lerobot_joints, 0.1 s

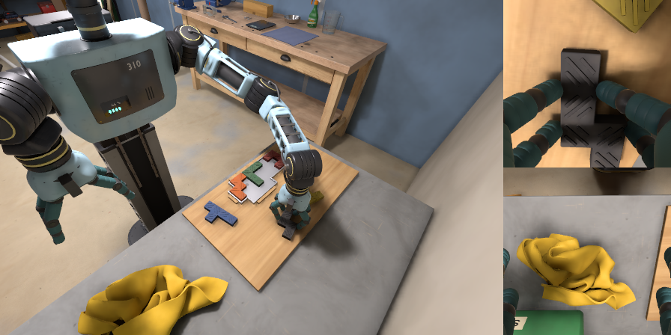R joints -14 134 29 130 -50 71 140, 351 -215 247, 0 0 -100, 0 100 0, 112, tips 19 -66 131, 19 66 131, -19 66 131, -19 -66 131. L joints 64 24 -64 65 -118 92 52, 576 168 30, 0 0 -100, 96 29 0, 23, tips 19 14 128, 19 -25 130, -19 -27 130, -19 39 131. Torso joints 722. Base. Camera 734 -195 634, -45 52 -73, 73 68 3
{"right_j1.pos": -13.6, "right_j2.pos": 133.8, "right_j3.pos": 29.4, "right_j4.pos": 129.5, "right_j5.pos": -50.1, "right_j6.pos": 71.2, "right_j7.pos": 139.6, "right_grip.pos": 100, "right_thumb_x.pos": 18.6, "right_thumb_y.pos": -65.8, "right_thumb_z.pos": 131.2, "right_index_x.pos": 18.6, "right_index_y.pos": 65.7, "right_index_z.pos": 131.2, "right_middle_x.pos": -18.6, "right_middle_y.pos": 65.7, "right_middle_z.pos": 131.2, "right_ring_x.pos": -18.6, "right_ring_y.pos": -65.7, "right_ring_z.pos": 131.2, "left_j1.pos": 63.7, "left_j2.pos": 23.7, "left_j3.pos": -64.3, "left_j4.pos": 64.6, "left_j5.pos": -117.9, "left_j6.pos": 91.6, "left_j7.pos": 51.9, "left_grip.pos": 21, "left_thumb_x.pos": 18.7, "left_thumb_y.pos": 14.1, "left_thumb_z.pos": 128.3, "left_index_x.pos": 18.6, "left_index_y.pos": -25.1, "left_index_z.pos": 130.3, "left_middle_x.pos": -18.6, "left_middle_y.pos": -27.3, "left_middle_z.pos": 130.4, "left_ring_x.pos": -18.6, "left_ring_y.pos": 38.6, "left_ring_z.pos": 131.2, "t1.pos": 722.2, "forward.pos": 0.0, "left.pos": 0.0, "turn_left.pos": 0.0}

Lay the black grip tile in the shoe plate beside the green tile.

{"right_j1.pos": -13.6, "right_j2.pos": 133.8, "right_j3.pos": 29.4, "right_j4.pos": 129.6, "right_j5.pos": -50.1, "right_j6.pos": 71.3, "right_j7.pos": 139.6, "right_grip.pos": 100, "right_thumb_x.pos": 18.6, "right_thumb_y.pos": -65.8, "right_thumb_z.pos": 131.2, "right_index_x.pos": 18.6, "right_index_y.pos": 65.7, "right_index_z.pos": 131.2, "right_middle_x.pos": -18.6, "right_middle_y.pos": 65.7, "right_middle_z.pos": 131.2, "right_ring_x.pos": -18.6, "right_ring_y.pos": -65.7, "right_ring_z.pos": 131.2, "left_j1.pos": 64.9, "left_j2.pos": 25.1, "left_j3.pos": -63.6, "left_j4.pos": 67.6, "left_j5.pos": -116.9, "left_j6.pos": 94.2, "left_j7.pos": 53.0, "left_grip.pos": 7, "left_thumb_x.pos": 18.7, "left_thumb_y.pos": 11.9, "left_thumb_z.pos": 127.7, "left_index_x.pos": 18.6, "left_index_y.pos": -10.5, "left_index_z.pos": 126.3, "left_middle_x.pos": -18.6, "left_middle_y.pos": -11.8, "left_middle_z.pos": 126.2, "left_ring_x.pos": -18.6, "left_ring_y.pos": 17.0, "left_ring_z.pos": 127.9, "t1.pos": 722.2, "forward.pos": -0.1, "left.pos": 0.0, "turn_left.pos": 0.0}
